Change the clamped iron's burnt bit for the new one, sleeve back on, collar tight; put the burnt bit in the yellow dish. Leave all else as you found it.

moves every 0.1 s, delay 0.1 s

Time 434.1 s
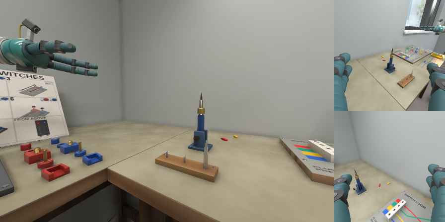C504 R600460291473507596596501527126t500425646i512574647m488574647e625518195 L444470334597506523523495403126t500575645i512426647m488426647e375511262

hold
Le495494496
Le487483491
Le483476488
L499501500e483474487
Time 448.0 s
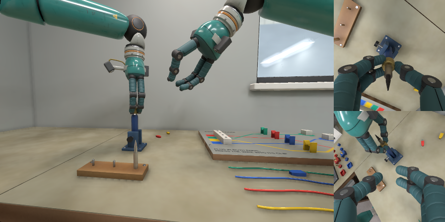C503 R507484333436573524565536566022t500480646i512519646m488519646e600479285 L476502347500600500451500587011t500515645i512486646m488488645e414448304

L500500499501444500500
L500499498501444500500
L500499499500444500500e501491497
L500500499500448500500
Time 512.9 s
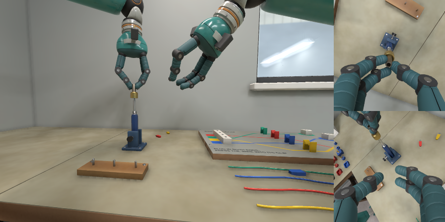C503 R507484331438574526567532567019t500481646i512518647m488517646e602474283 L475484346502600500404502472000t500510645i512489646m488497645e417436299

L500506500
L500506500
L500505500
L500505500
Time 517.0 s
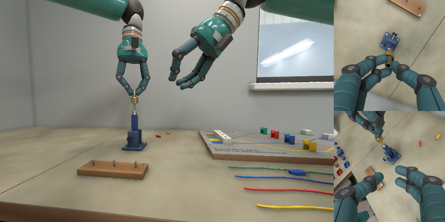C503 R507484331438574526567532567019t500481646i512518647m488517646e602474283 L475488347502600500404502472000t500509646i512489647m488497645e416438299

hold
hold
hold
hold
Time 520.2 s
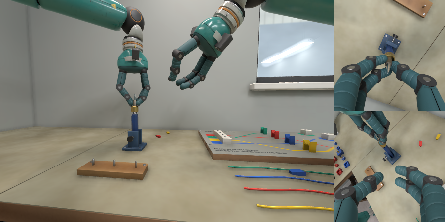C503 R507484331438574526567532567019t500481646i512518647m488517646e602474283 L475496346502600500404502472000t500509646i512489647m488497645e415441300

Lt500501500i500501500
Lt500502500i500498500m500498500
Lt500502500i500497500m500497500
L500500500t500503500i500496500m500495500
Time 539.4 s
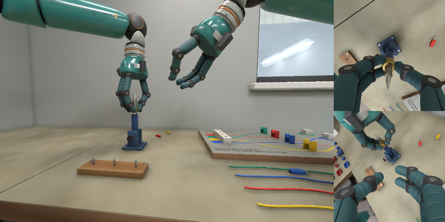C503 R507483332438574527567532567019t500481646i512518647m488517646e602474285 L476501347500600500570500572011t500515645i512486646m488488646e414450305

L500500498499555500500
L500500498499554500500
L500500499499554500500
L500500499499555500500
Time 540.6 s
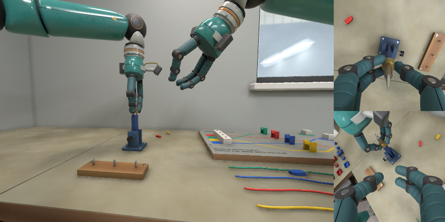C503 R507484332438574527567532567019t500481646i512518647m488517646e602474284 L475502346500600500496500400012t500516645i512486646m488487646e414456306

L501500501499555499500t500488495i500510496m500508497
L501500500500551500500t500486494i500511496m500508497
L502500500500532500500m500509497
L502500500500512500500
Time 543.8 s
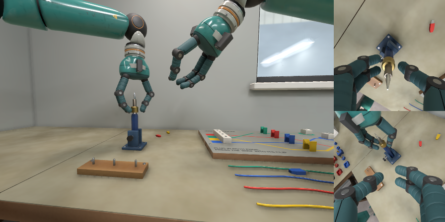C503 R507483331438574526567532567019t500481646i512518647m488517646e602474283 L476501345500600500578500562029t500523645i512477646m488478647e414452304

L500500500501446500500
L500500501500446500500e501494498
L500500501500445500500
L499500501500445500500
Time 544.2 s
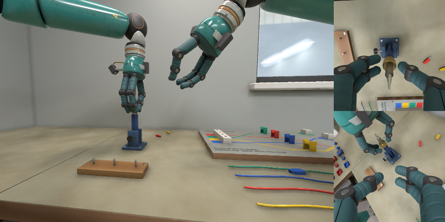C503 R507483332438574527567532567019t500481646i512518647m488517646e602474285 L476501347500600500510500599029t500523645i512477646m488478647e414450305

L499501500500445500500
L499500500501446501500
L499499500501446501500e502491498
L500499500500446500500
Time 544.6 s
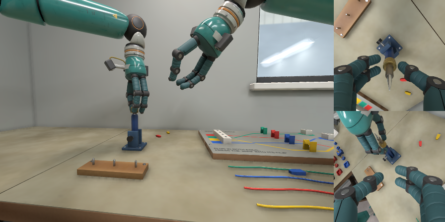C503 R507484331438574526567532567019t500481646i512518647m488517646e602474283 L476502345500600500435500576029t500523645i512477646m488478647e414448303

L499500500500446500500
L499500500501445500500
L499500500501446500500
L500500500500463500500
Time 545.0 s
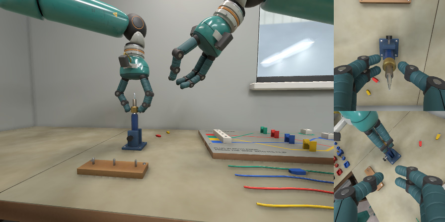C503 R507483331438574526567532567019t500481646i512518647m488517646e602474283 L476501345500600500400500506029t500523645i512477646m488478647e415445302

L500500500500485500500
hold
L500500500
Lt500498500i500502500m500503500
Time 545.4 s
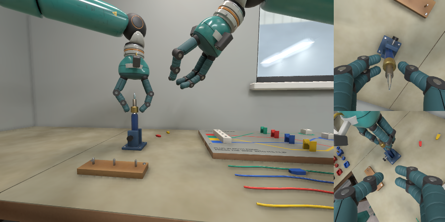C503 R507483331438574526567532567019t500481646i512518647m488517646e602474283 L476501345500600500404500473029t500523645i512477646m488478647e415444302

L500501500500501500500t500489500i500510500m500511500
L500500500500502500500t500498499i500502499m500503499
L500500500500504500500t500499500i500501500m500502499
L501500500500505500500i500504500m500505500
L500500500500509500500t500501500i500504500m500504500
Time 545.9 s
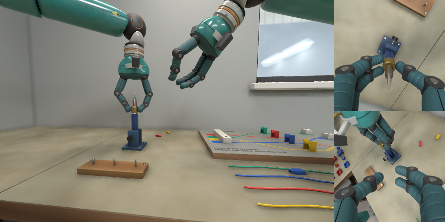C503 R507483332438574527567532567019t500481646i512518647m488517646e602474285 L476501347500600500403500476020t500519645i512482646m488483646e415445303

L500500500500516500500i500504500m500505500
L500500500499530500500i500504500
L501500500499544500500t500495499i500502499m500503499
L501500500499552500500t500490497i500506498m500507497e501502501
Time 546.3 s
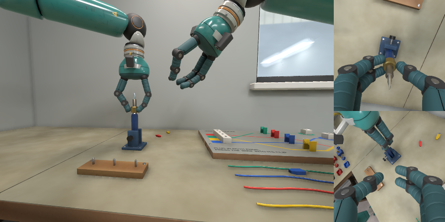C503 R507483331438574526567532567019t500481646i512518647m488517646e602474283 L476501345500600500400500502017t500520645i512486646m488487647e415446302

L500501500500554500500t500485495i500510496m500510496
L501500500500554500500t500488495i500509496m500508496
L501500500499554500500t500491497i500507498m500506498
L501500499499555500500
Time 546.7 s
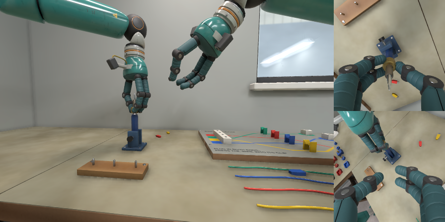C503 R507484331438574526567532567019t500481646i512518647m488517646e602474283 L476502345500600500430500572012t500517645i512487646m488490646e415448303

L501500499500554499500
L501500499500554499500t500490497i500508497m500507498
L501500499499554500500t500489496i500509496m500508497
L501500499499555500500t500487495i500511496m500509496e501502502
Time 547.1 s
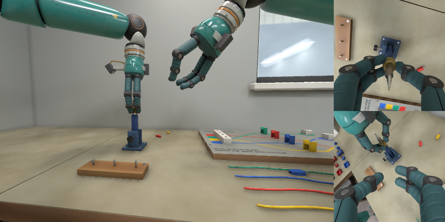C503 R507484332438574527567532567019t500481646i512518647m488517646e602474284 L476502347500600500504500600012t500517645i512487646m488490646e414451305

L501500499500554500500
L501500499500555499500
L501500499499554500500i500511495
L501500499499555500500
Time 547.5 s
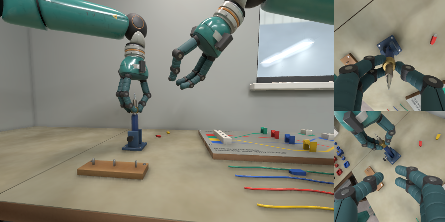C503 R507483332438574527567532567019t500481646i512518647m488517646e602474285 L476502347500600500574500567011t500516645i512487646m488490646e414452305

L501500499500554499500
L501500499500555499500e499501500
L500500500499554500500
L501500500499554500500
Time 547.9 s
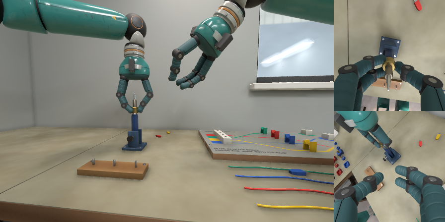C503 R507483332438574527567532567019t500481646i512518647m488517646e602474284 L476502346500600500600500493011t500516645i512486646m488490646e414454306

L501500500500554500500
L501500500500555499500
L501500500499555499500
L501500500499554500500
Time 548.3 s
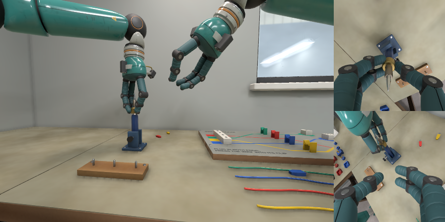C503 R507484332438574527567532567019t500481646i512518647m488517646e602474284 L475502346500600500564500423011t500516645i512486646m488489646e414456306

L501500500500555500500
L501500500500555500500e500499500
L501500500499555500500
L502500500499554500500
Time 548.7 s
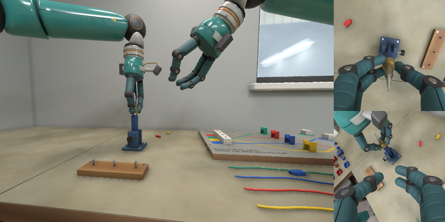C503 R507484332438574527567532567019t500481646i512518647m488517646e602474284 L475502347500600501489501401011t500516645i512487646m488489646e413457306

L502500500499554499500
L502500500499537499500
L502500500500516500500
hold
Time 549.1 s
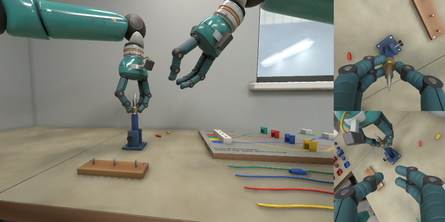C503 R507483332438574527567532567019t500481646i512518647m488517646e602474285 L475502347500600500426500433011t500516645i512487646m488490646e414458307

hold
L500500500500500500500
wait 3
Li500510497
L501500499500498500500t500494498i500505499m500504499
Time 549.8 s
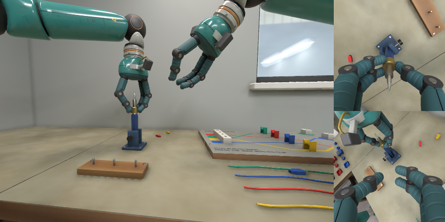C503 R507483331438574526567532567019t500481646i512518647m488517646e602474283 L475502345500600500425500434011t500516645i512487646m488490646e414458305

L502500499500494500500t500501500i500500499m500499500
L502500499500489500500t500502500i500499500m500499500
L501500499500482500500t500502500i500497500m500498500
L501500499500467500500t500503500i500496500m500497500
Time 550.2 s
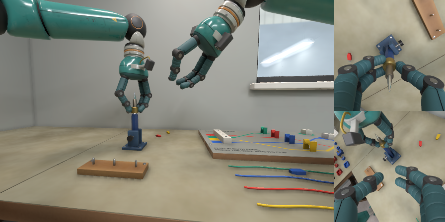C503 R507483332438574527567532567019t500481646i512518647m488517646e602474285 L475502347500600500431500428015t500519645i512486646m488488646e414458307

L500500499500454500500t500505500i500493500m500491500
L500500499500449500500t500504500m500489500
L500500499501447500500t500502500i500496501
L500500500501447500500m500497500
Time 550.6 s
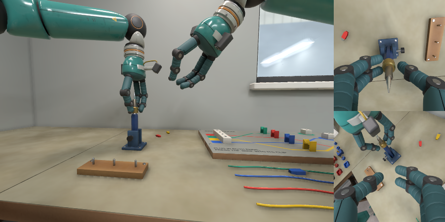C503 R507483331438574526567532567019t500481646i512518647m488517646e602474283 L475502345500600500484500401026t500523645i512480646m488480646e414458305

L500500500500447500500e500494499
L500500500500446500500i500499500
L500500500501447501500
L501500500501447501500
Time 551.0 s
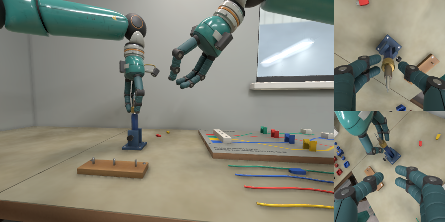C503 R507483331438574526567532567019t500481646i512518647m488517646e602474283 L476501345500600500559500419029t500524645i512478647m488477646e414455304

L501500500500447500500
L501500500500446500500
L500500500501446500500e500495499
L501500500501446500500
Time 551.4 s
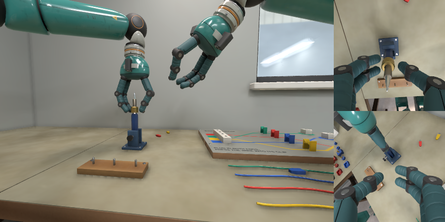C503 R507483331438574526567532567019t500481646i512518647m488517646e602474283 L476501345500600500599500485029t500524645i512477647m488477646e414455304

L500500500501447500500
L500501501500447500500
L500499501500446500500e501493499
L500500501500447500500
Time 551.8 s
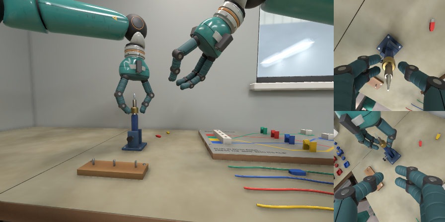C503 R507484331438574526567532567019t500481646i512518647m488517646e602474283 L476502345500600500580500560029t500524645i512477647m488477646e414453304

L500500501501447501500
L500500501501447501500
L500500500500447500500
L499500500500447500500
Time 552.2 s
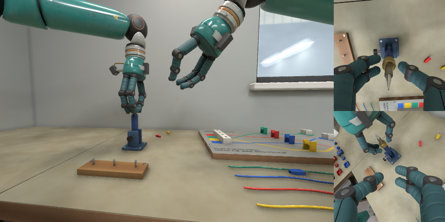C503 R507483331438574526567532567019t500481646i512518647m488517646e602474283 L476502345500600500514500599029t500524645i512477647m488477646e414451304

L499500501501447500500e500492497
L499500501501446500500
L499500500500446500500
L500499500500447500500
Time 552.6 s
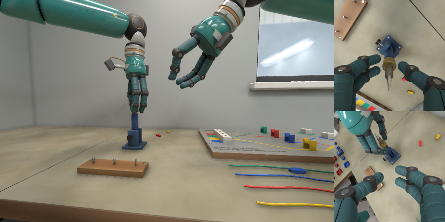C503 R508484332438574526567532567019t500481646i512518647m488517646e603474285 L477502347500600500440500580029t500524645i512477647m488477646e415448304

L500500500500450500500
L500500500500469500500
hold
hold
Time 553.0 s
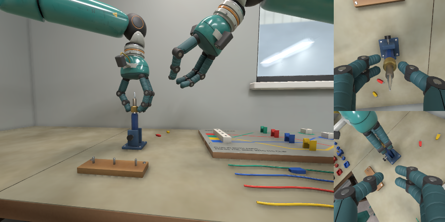C503 R508483332438574526567532567019t500481646i512518647m488517646e603474285 L477501347500600500404500526029t500524645i512477647m488477646e415447304

L500500500500500500500
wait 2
L500500500500501500500t500496500i500504500m500504500
L500500500500502500500t500488500i500512500m500512500
L500500500500504500500t500492500i500508500m500508500
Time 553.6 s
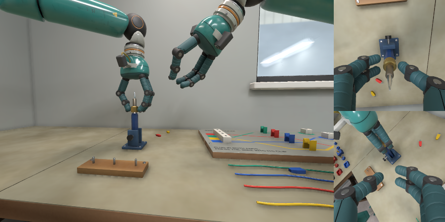C503 R508483332438574526567532567019t500481646i512518647m488517646e603474285 L477501347500600500403500525028t500523645i512478647m488478646e415447304

L500500500500505500500t500497499i500503499m500502499
L501500499500510500500t500493496i500503498m500502498
L501500500500518500500t500488494i500508496m500506497
L501500500500532500500t500487494m500507497
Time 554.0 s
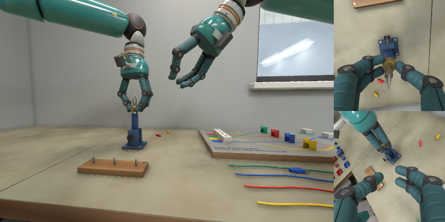C504 R509483332438574526566532568019t500481646i512518647m488517646e604474285 L477502347500600500406500533015t500517645i512485646m488485646e416447304

L502500500500544500500t500486495i500509497m500508498
L502499499500550500500e501501501
L502499499499551500500
L502500499499551500500
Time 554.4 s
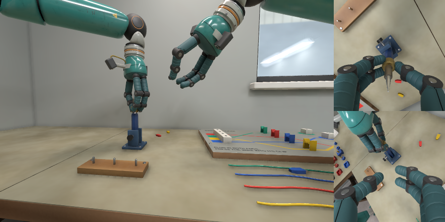C504 R509483332438574526566532568019t500481646i512518647m488517646e604474285 L477502347500600500439500579012t500516645i512486645m488487645e416449304

L502500499499552500500
L502500498500551499500
L501500498500551499500
L501500498499551500500
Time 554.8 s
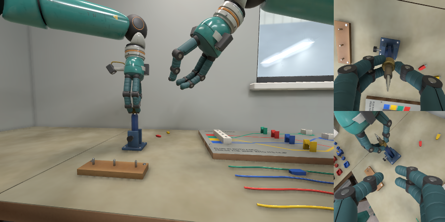C503 R507483332438574527567532567019t500481646i512518647m488517646e602474285 L476502347500600500510500599012t500516645i512486646m488488645e414451305

L501500498499551500500
L501500498499551500500e500500500
L501500498500551500500
L500500498500551500500
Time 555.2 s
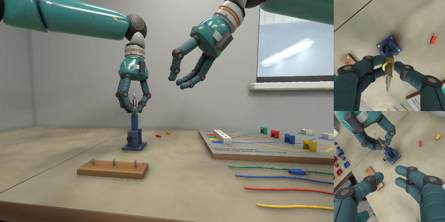C503 R507483331438574526567532567019t500481646i512518647m488517646e602474283 L476502345500600500574500567012t500515645i512486646m488488645e414453304

L500500499499548500500
L500500499499531500500
hold
Lt500488495i500511496m500507497
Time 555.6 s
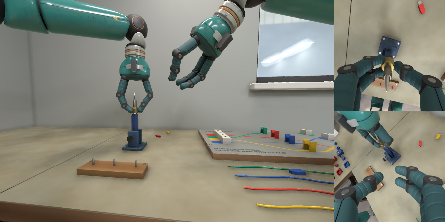C503 R507483331438574526567532567019t500481646i512518647m488517646e602474283 L476502345500600500599500510011t500515645i512485646m488487645e414454304

hold
Lt500485493i500513495m500510496
L500500500500501500500t500475486i500521490m500517491
L500500500500503500500t500471483i500525488m500521490
L500499500500506500500t500470482i500526487m500522489
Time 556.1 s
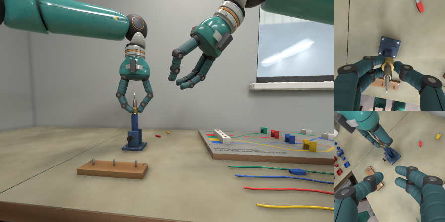C503 R507483331438574526567532567019t500481646i512518647m488517646e602474283 L476502345500600500600500507010t500514644i512486646m488488645e414454304

L500499500500510500500m500521490
L500499500500516500500
L499499500500521500500t500471483
L500499500500523499500
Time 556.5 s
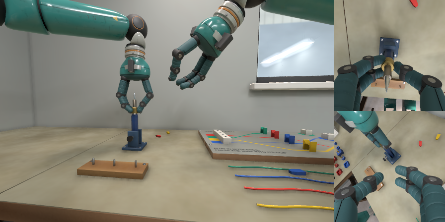C503 R507483331438574526567532567019t500481646i512518647m488517646e602474283 L476502345500600500599501489010t500514644i512486646m488489645e414454304

L500499501500523499500
L500499501500523500500
L500499501500523500500
L500499501500523500500
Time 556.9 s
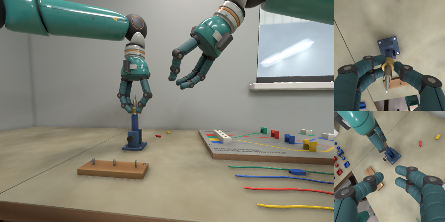C503 R507483332438574527567532567019t500481646i512518647m488517646e602474285 L476502346500600500590500456010t500514644i512486646m488489645e414455306

L500499501500523500500
L500499501500523500500
L501499501499521499500
L501499501500513499500
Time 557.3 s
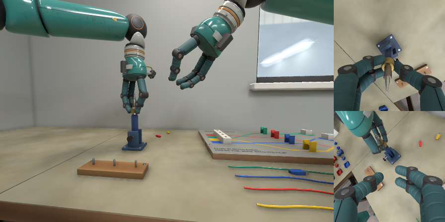C503 R507483331438574526567532567019t500481646i512518647m488517646e602474283 L476502345500600500570501429010t500514644i512486646m488489645e414456305

L501499501500505500500
hold
hold
L501499501500506499500
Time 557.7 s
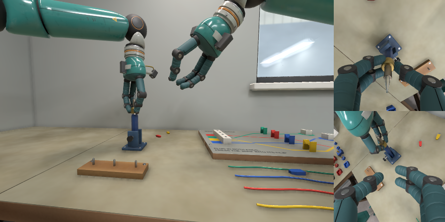C503 R507483332438574527567532567019t500481646i512518647m488517646e602474285 L476502346499600500564500423010t500514644i512486646m488489645e414457307

L501499501500514499500
L501499501500521500500e501498500
L501499501500525500500
L501499501500527499500
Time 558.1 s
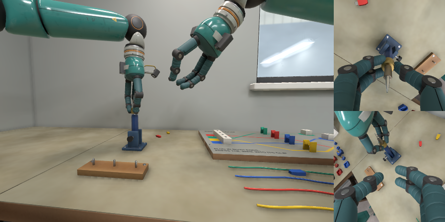C503 R507483332438574527567532567019t500481646i512518647m488517646e602474285 L476502346499600500544500410010t500514644i512486646m488489645e414457306

L501499501500528499500
L502499501499529500500
L502499501499529500500
L502499501500528499500
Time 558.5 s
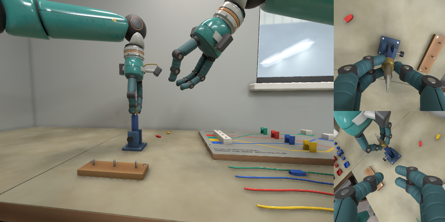C503 R507484332438574527567532567019t500481646i512518647m488517646e602474284 L475502346499600500504500400010t500514644i512486645m488489645e414458307

L502499501500526499500
L502499501500517500500
hold
hold
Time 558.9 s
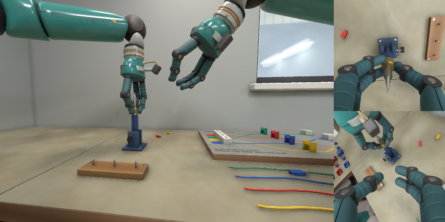C503 R507484332438574527567532567019t500481646i512518647m488517646e602474284 L475502346500600500474500404010t500514644i512486645m488489645e414459307

L500500500
hold
hold
hold
L502499501500499500500t500475487i500522490m500518492
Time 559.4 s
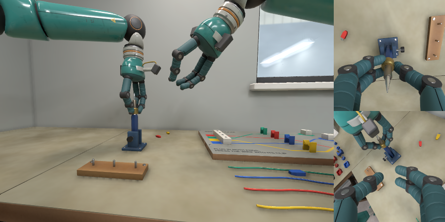C503 R507484331438574526567532567019t500481646i512518647m488517646e602474283 L475502345500600500474500403009t500514644i512486646m488489645e413459305

L503499501500498500500t500489495i500510496m500508497
L503499500500497500500t500501500i500499500m500499500
L503499500500495500500t500501500i500498500m500498500
L502499500500489500500t500502500i500497500m500497500
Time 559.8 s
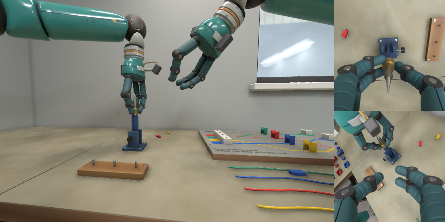C503 R507484332438574527567532567019t500481646i512518647m488517646e602474284 L475502347500600500477500403013t500517645i512485646m488487645e414458307

L502500500500482500500t500502499i500496500m500497500
L502500500500468500500t500505500i500495501m500493501
L501500500500454500500t500506500i500495501m500492501
L500500500501448500500t500504501m500493501
